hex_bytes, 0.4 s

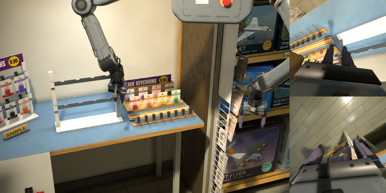R 524 892 1490, 0 100 0, -99 0 17, 94. L -148 815 1651, 0 92 39, -96 -11 26, 28. Base. Camera 992, -1 44 90, 100 1 0

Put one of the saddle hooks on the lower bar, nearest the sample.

80080080080080080000081E5F5A516EB7004D0B4E800800800
